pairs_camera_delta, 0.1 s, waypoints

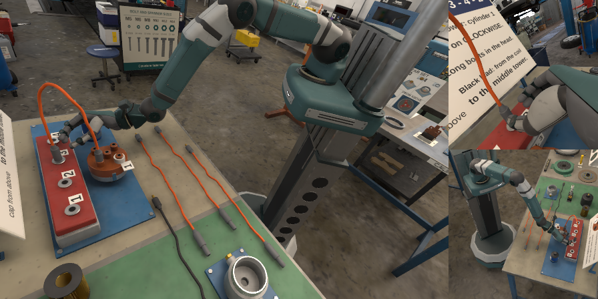R -419 -24 621, -55 74 -38, -83 -47 29, 28, tips 17 25 124, 18 68 125, 4 68 125. Base. Camera 1403, 21 -75 -63

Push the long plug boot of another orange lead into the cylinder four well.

position x=+47 y=-30 z=-12 rotation rx=+3.5 ry=+1.4 rz=-1.4 grip=+1 thumb thumb_x=-2 thumb_y=+0 thumb_z=+1 index index_x=+1 index_y=+0 index_z=+1 middle middle_x=+0 middle_y=+0 middle_z=+0 | base forward=+0 left=+0 turn_left=+0.0
